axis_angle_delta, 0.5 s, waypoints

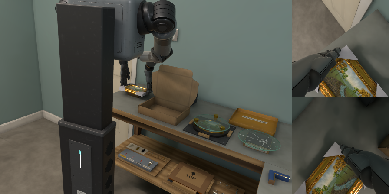R 663 68 110, 19 79 -58, -5 -59 -81, 28, tips 58 103 74, 33 143 96, 6 152 102, -22 144 96. L 672 135 110, -9 -80 -59, -16 -57 81, 26, tips 58 -103 74, 33 -143 97, 6 -149 106, -22 -144 97. Base. Camera -837 -493 622, 88 30 -36, 35 -93 7

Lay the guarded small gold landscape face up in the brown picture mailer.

right position: -0.1 0.7 0.2; rotation: 0.97 -0.22 0.12 1.6; gripper: 1.0; thumb: 0.0 0.0 0.0; index: -0.1 -0.6 0.6; middle: 0.0 -1.7 1.5; ring: 0.0 -0.4 0.4
left position: -0.1 -0.8 0.2; rotation: -0.99 0.08 -0.13 1.6; gripper: 1.1; thumb: 0.0 0.0 0.0; index: 0.0 0.0 0.1; middle: 0.0 1.2 1.1; ring: 0.0 0.0 -0.1
base: 0.0 0.0 0.0
